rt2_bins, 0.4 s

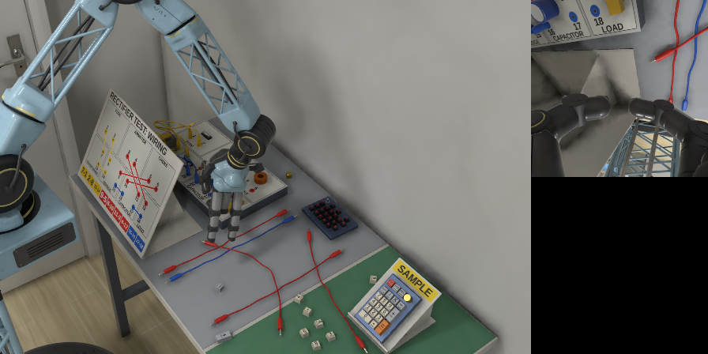R 534 -103 142, -25 43 -87, -34 -88 -33, 19, tips 0 -22 157, 30 124 157, 0 20 160, -30 125 157. Base. Camera -204 -1207 1358, 49 58 -65, 76 -64 1

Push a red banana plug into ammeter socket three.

0 121 118 112 108 157 75 223 128 128 128 128 128 128 128 128 128 128 128 128 128 128 128
